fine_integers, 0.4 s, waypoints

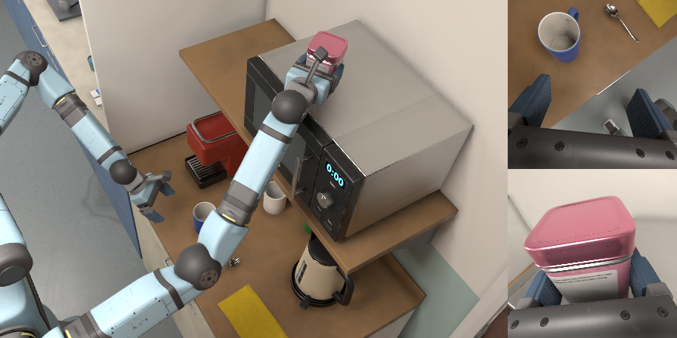R 901 -43 774, 86 50 -9, 50 -86 0, 73. L 549 169 188, 46 -44 -77, -69 -72 -1, 94. Camera 211 -802 1658, 35 51 -78, 86 -51 5
90122,-4331,77422,-20164,-5482,-18469,7330,54934,16914,18781,25477,-10288,9138,9357

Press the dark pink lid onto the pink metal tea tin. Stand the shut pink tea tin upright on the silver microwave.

90124,-4337,77426,-20148,-5492,-18493,9400,54933,16963,18822,25486,-10264,9154,9357
